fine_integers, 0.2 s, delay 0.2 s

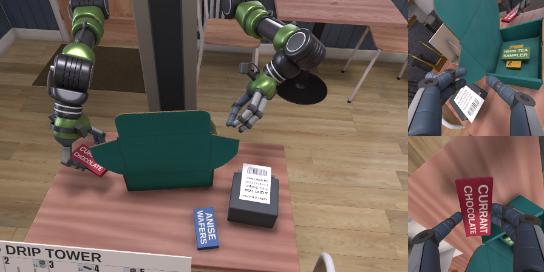R 556 -211 95, 6 14 -99, -81 58 4, 47, tips 0 -31 145, 12 34 146, -12 33 147. L 553 173 201, 59 -63 -51, -78 -26 -57, 34, tips 0 26 145, 12 -25 147, -12 -24 147. Base. Camera 1074 34 742, -66 8 -74, 9 100 2
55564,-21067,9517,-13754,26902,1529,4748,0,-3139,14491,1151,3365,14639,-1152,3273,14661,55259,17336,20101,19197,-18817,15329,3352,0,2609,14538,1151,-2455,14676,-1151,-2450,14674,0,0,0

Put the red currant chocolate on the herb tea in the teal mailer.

51429,-14487,13348,-8883,29204,1473,3268,0,-2066,14284,1151,2678,14524,-1152,2199,14462,57138,19343,19787,20674,-14398,15076,3417,0,2655,14572,1151,-2478,14684,-1152,-2473,14682,9,-6,3
